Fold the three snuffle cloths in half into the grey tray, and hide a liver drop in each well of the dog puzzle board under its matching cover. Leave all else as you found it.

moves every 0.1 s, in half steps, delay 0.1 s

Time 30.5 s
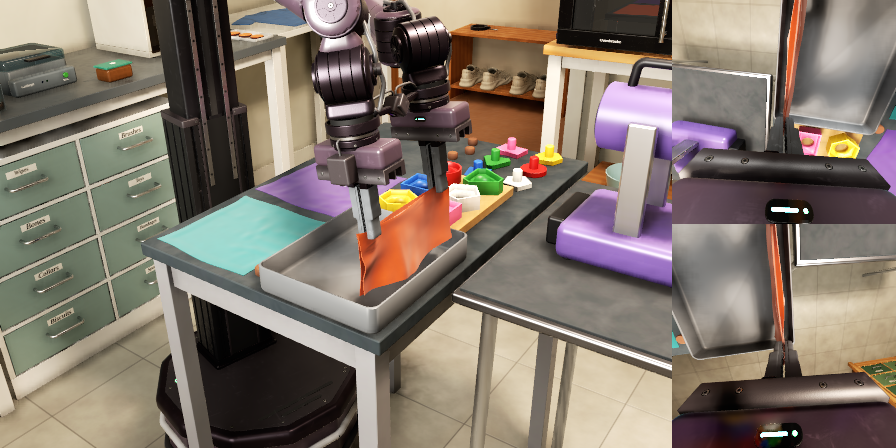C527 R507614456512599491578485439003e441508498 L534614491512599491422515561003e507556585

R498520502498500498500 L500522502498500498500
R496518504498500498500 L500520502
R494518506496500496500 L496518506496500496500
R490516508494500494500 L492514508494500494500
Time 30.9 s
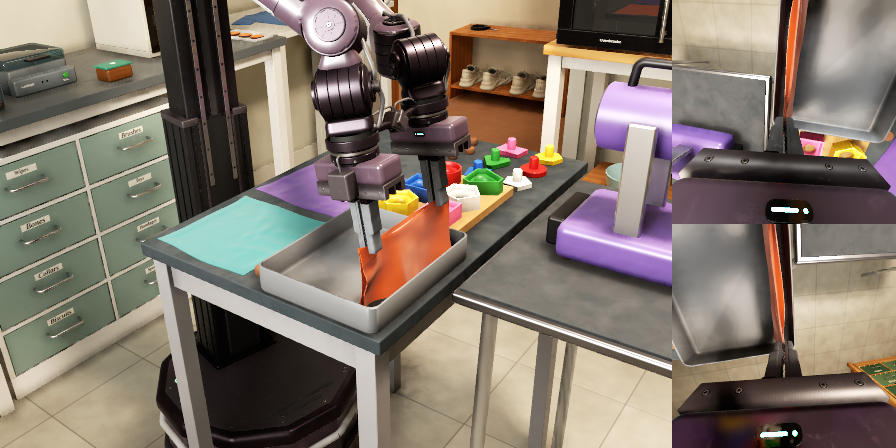C527 R507619456513599490577483439003e442512499 L534619490513599490423517561003e507556585

R485512513494500492500 L487514515494500492500
R479510517496500492500 L481510517494500492500
R477512519496498492500 L477512519494500492500
R477514521494498492500 L479514519496498492500
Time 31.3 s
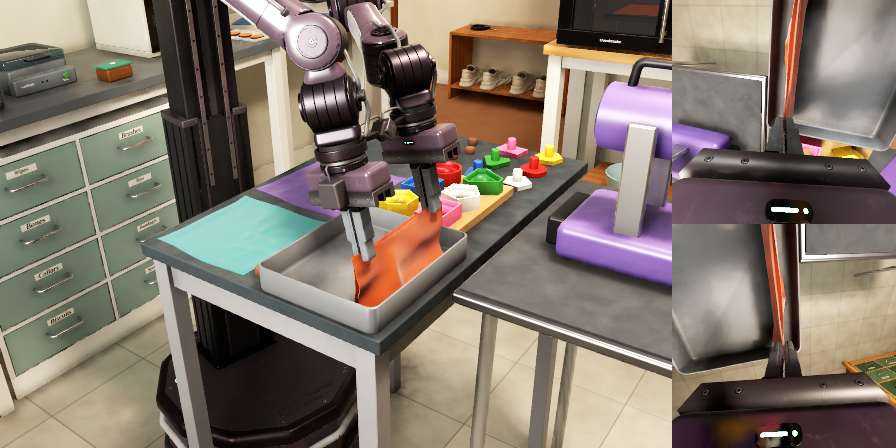C527 R504623458518597486576477440003e435512495 L531622492518597485424523560003e506560590

R477516521494500492500 L479518521496498492500
R477518519494500492500 L479520521494500492500
R477520521494500490500 L477522521492500492500
R475522523494500490500e462524494 L477522521492500492500
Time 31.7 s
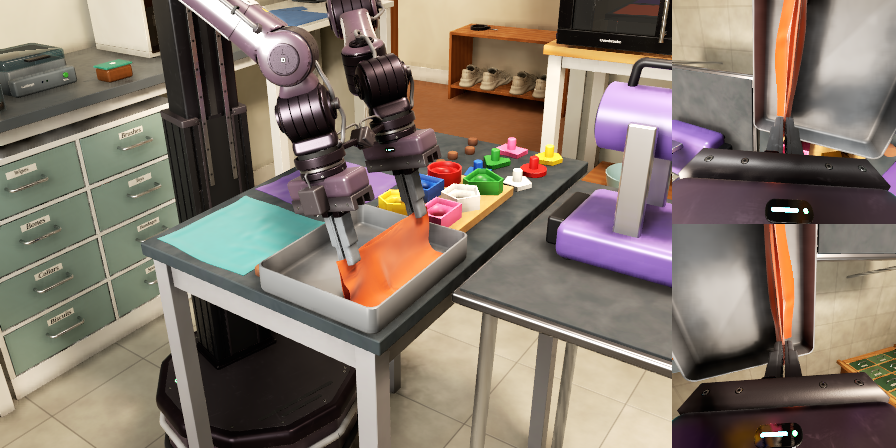C527 R499626462524595481575470441003e426513492 L526627496524595481425530559003e506564597

R475522523494500492500e464526496 L477522523494500490500
R475522519494500492500e472520497 L475522521494500492500e495510516
R477522519494500492500 L477520521494500492500e493506514
R479520519494500492500 L477520519496500492500
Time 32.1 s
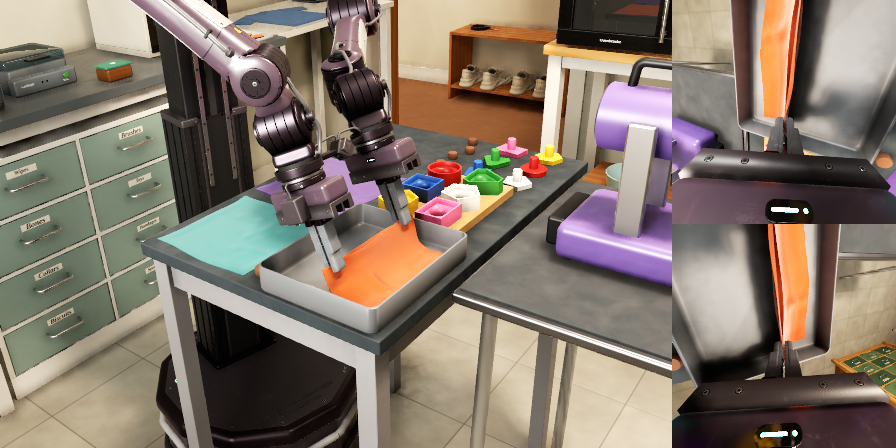C527 R494632466530593477573462443003e417516490 L521632500530592476427538557003e506567603

R477520521494500492500 L479520521496500494500
R477518519494500492500 L481518521494500494500
R479516519496500494500 L479518519494500494500
R479516519496500494500e478520503 L479518519496500492500
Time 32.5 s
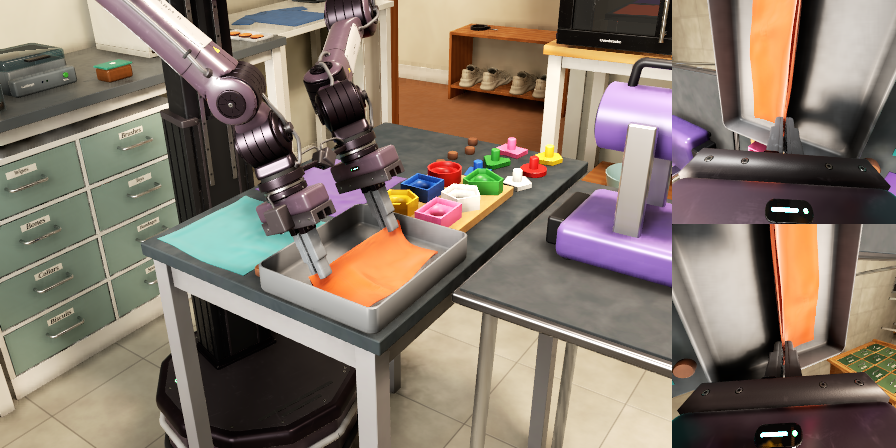C527 R489637470535590473570456445003e412519490 L516637504534590473429544555003e505568607

R479518519494500494500e472524505 L481518519496500492500
R481516515494500494500e478524507 L483516517496500494500
R490508510 L489508513
hold
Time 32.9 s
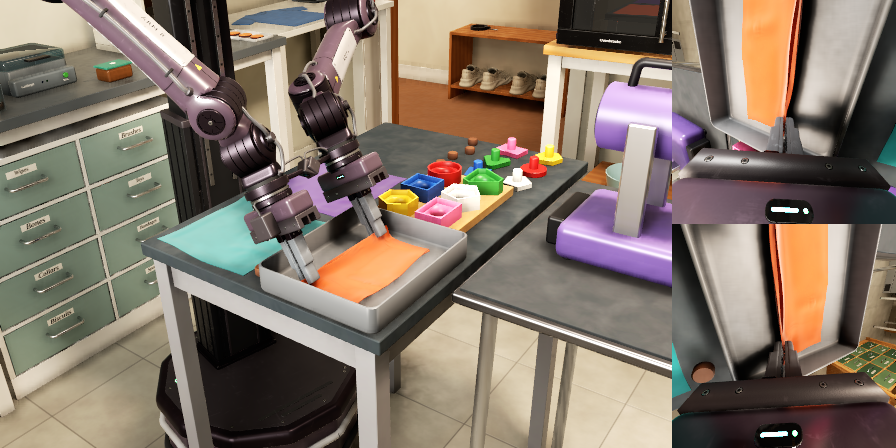C527 R484641474538587469569451446003e406523491 L512641508539587470432549554003e505568609

R500498502
hold
hold
R500498502500500500510 L500498502498500500510
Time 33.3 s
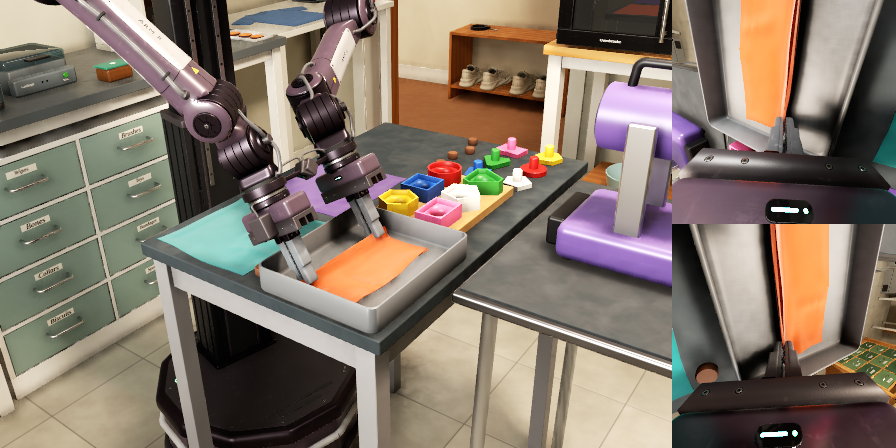C527 R484641474539587469568451446003e405523491 L511641508539587470432549554003e505568609

R500496502500500500506 L500498502498500500506
R500494504498500498513 L500496504500500498513
hold
R500496504500500500519 L500494502498502500511
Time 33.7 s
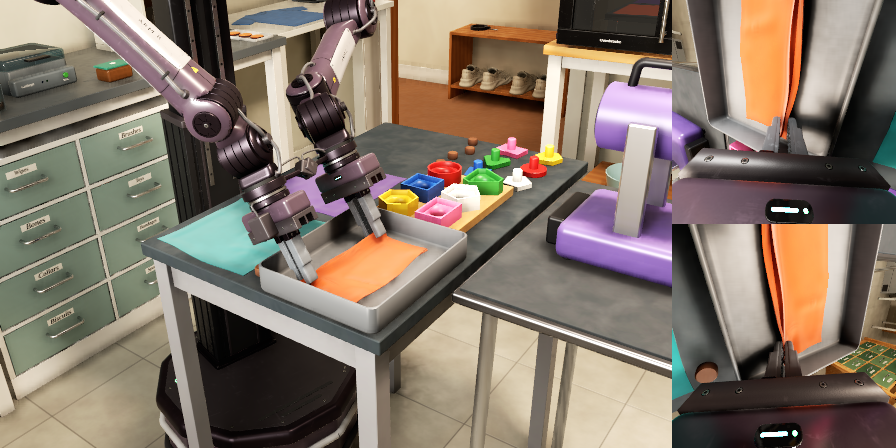C527 R484641474539587469568450446005e405523491 L511641508539587469432550554013e505568609

R502494502 L500494502
R502492502 L500494502
R500494504 L498494502
R498494506 L498494504
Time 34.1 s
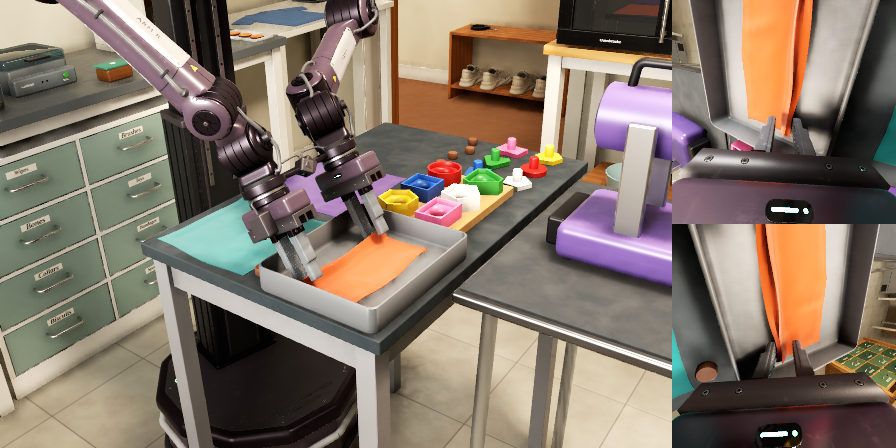C527 R484640474539587469568450446024e405523491 L511640508539587468432550554024e506568610

R496490506 L496490506
R492486506500500502503 L494488508502500502503
R490484508502500502500 L490484510
R489480513502500502504 L488480511502500502504
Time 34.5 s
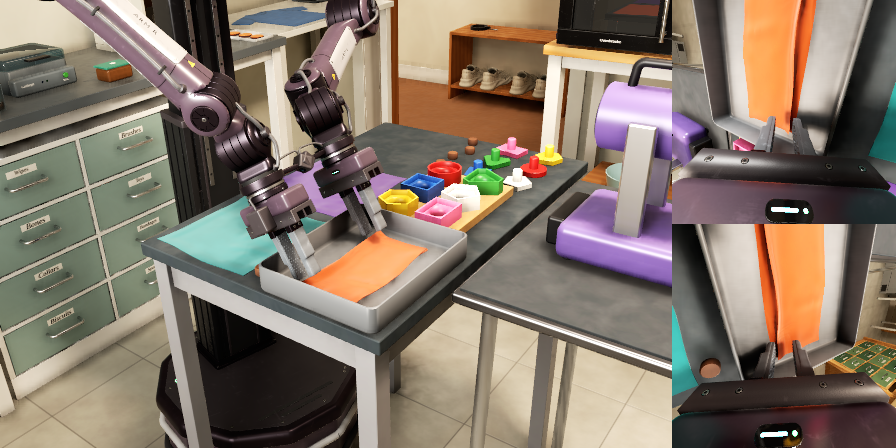C527 R483638475539587469568451446024e403522491 L510638509538587469432549554024e506569610

R489478513502500502500 L489478513502500502500
R489476513502500504503 L489476513502500504503
R487474515504500506500 L489474515504500506500
R487472517504502508503 L489474519506500508503
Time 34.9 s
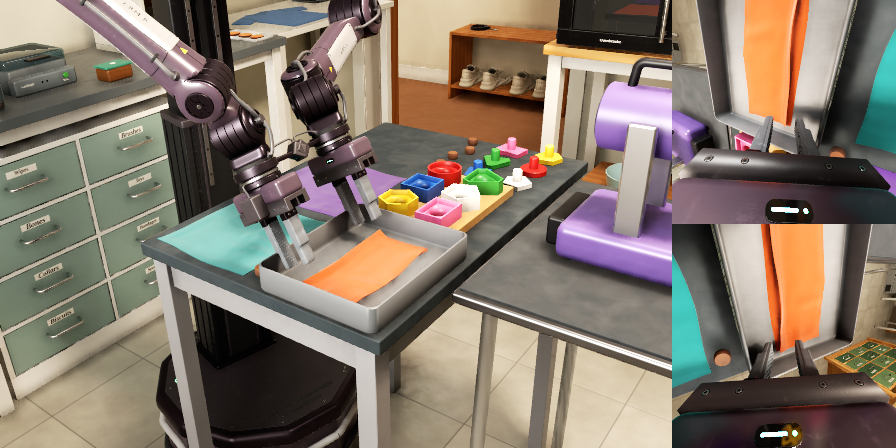C527 R481634477537588471569453445031e400519490 L508634511536588470431547555031e507569612

R489472521506500510500 L489472521506500508500
R489470523506500510503 L489470523506500508503
R489466527506500510500e502476494 L487466527506498510500
R489464529506500508503e502476494 L487464529506498510503
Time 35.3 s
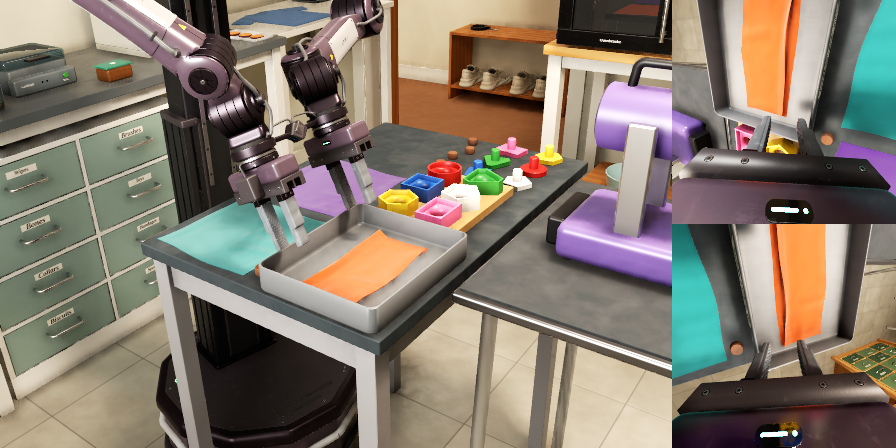C527 R478628481531592475572460443037e398515489 L505628515531592475429540557037e509569614

R489462531506500510500 L489462531506500508500
R489462531506500510500 L491462530506500508500
R495474518504500506500 L495476520504500506500
hold
